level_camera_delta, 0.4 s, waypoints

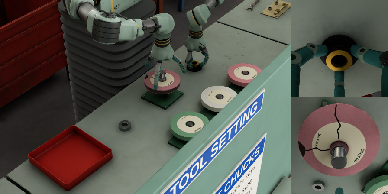R 39 1113 1595, 0 100 0, 67 0 -74, 142, tips 0 -92 140, 81 46 140, -80 46 140. L 192 1203 1808, 0 100 0, -63 0 -78, 43, tips 0 29 146, 25 -15 146, -26 -15 146. Base. Camera 1226, -2 61 79, 100 3 0

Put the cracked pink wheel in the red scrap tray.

R499526500500500500500t500506504i493496505m505497504 L500499500500500500485t500470485i465523475m537522475 B500500500
